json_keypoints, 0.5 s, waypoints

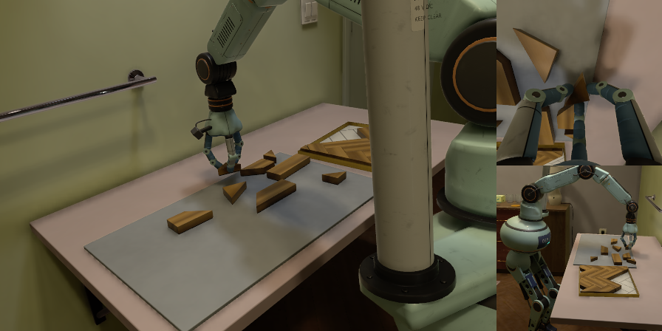R 578 165 58, 0 0 -100, 100 -4 0, 24, tips 0 -19 146, 18 10 146, -18 10 146. Base. Camera -357 463 478, 86 -32 -40, -39 -92 -9
{"arm": {"points": [578.1, 164.6, 178.0, 556.1, 165.5, 58.0, 600.1, 163.6, 58.0], "thumb": [0.0, -18.5, 146.2], "index": [18.0, 10.5, 146.3], "middle": [-17.9, 10.5, 146.1]}, "base": [0.0, 0.0, 0.000]}

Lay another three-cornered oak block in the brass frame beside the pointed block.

{"arm": {"points": [524.0, -6.0, 189.1, 509.0, -8.1, 69.2, 537.1, -3.6, 69.0], "thumb": [0.0, -13.5, 144.5], "index": [12.9, 6.5, 144.3], "middle": [-13.9, 8.2, 144.6]}, "base": [0.0, -0.2, 0.000]}
